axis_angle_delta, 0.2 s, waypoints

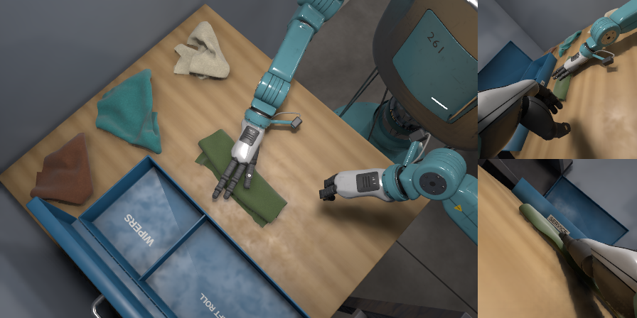R 564 -104 810, 42 21 -88, 80 38 47, 28, tips 55 104 75, 27 141 100, 4 154 102. L 427 83 954, 1 0 -100, -83 55 0, 31, tips 15 -24 124, 21 -70 125, 4 -70 125. Base. Camera 713 105 1773, -17 -24 -96, -82 57 1

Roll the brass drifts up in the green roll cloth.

right position: 1.0 0.2 -0.3; rotation: -0.94 0.33 -0.11 0.6; gripper: 3.0; thumb: 0.1 -0.1 0.1; index: 0.0 0.3 -0.4; middle: 0.0 0.0 0.0
left position: 0.0 0.0 0.0; gripper: 3.1; index: 0.0 0.0 0.0; middle: 0.0 0.0 0.0
base: 0.0 0.0 0.0
